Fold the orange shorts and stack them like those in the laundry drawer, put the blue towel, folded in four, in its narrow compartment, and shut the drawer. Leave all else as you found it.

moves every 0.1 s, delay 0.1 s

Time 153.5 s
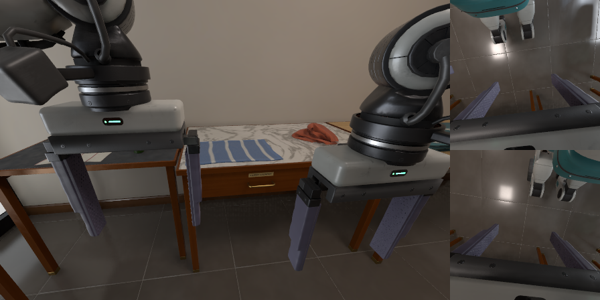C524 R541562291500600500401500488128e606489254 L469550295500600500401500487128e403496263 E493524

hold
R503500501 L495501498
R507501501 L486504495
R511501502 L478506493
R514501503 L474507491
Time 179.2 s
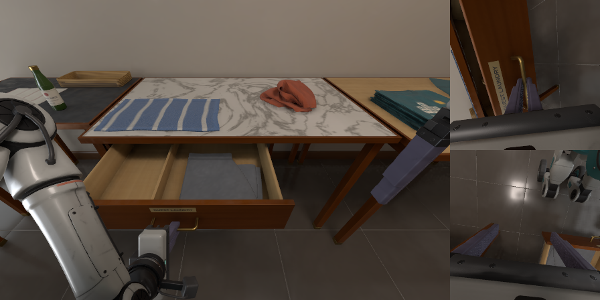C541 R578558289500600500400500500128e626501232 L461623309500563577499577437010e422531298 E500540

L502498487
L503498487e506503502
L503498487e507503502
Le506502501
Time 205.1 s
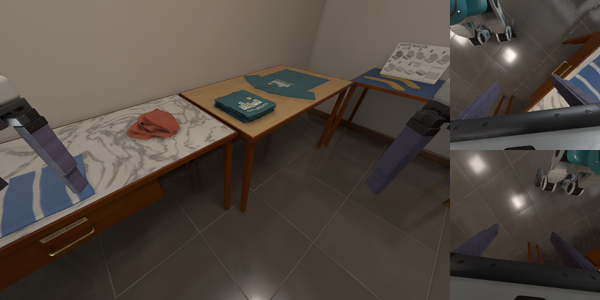C541 R578557294500600500400500500128e629519247 L419557294501600499400501499128e367510244 E500540

B521500500
B530500500
B537500500
B544500500
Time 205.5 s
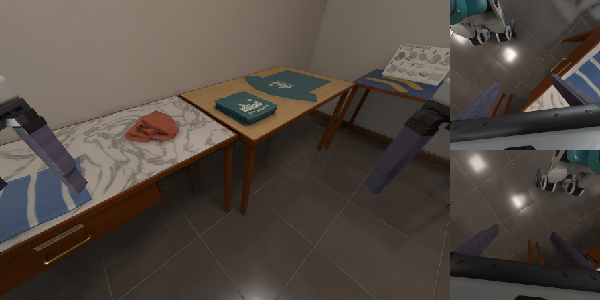C540 R578557294500600500400500500128e629519248 L419557294501600499400501499128e367510244 E500540

B550500499
B556500499
B561500500
B565500501
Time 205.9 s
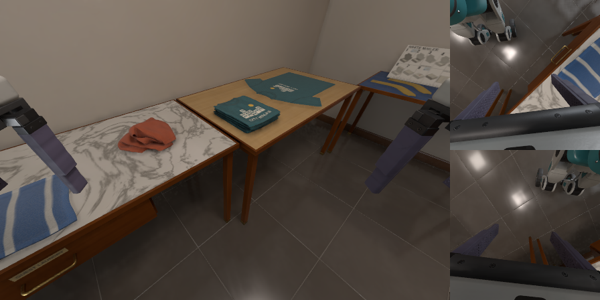C540 R578557294500600500400500500128e629519248 L419557294501600499400501499128e367510244 E500540

B568500500
B569500500
R500500500 B570500500
B570500500
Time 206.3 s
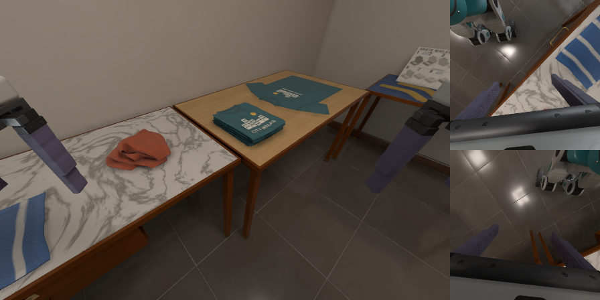C541 R578557294500600500400500500128e629519247 L419557294501600499400501499128e367510244 E500540

B568500500
B565500500
B562500500
B558500500
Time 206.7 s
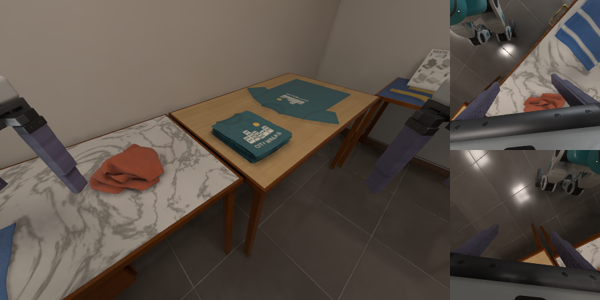C541 R578557294500600500400500500128e629519247 L419557294501600499400501499128e367510244 E500540

B553500500
B546500500
B539500500
B532500500
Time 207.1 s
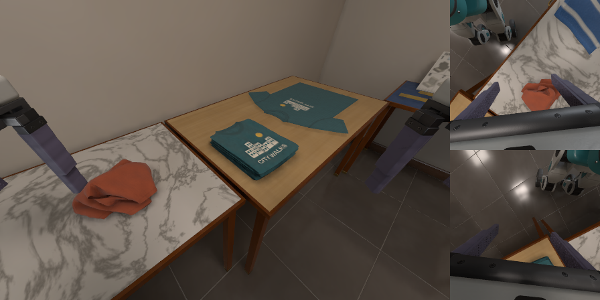C541 R578557294500600500400500500128e629519247 L419557294501600499400501499128e367510243 E500540

B524500500
B515500500
B507500500
B501500505
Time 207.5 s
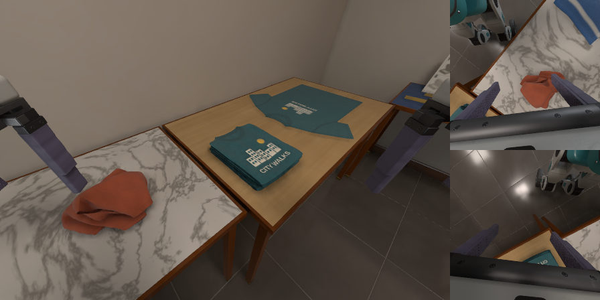C541 R578557294500600500400500500128e629519247 L419557294501600499400501499128e367510243 E500540

B499500515
B500500528
R499500501 L499500500 B501500540
L499500500 B501500551
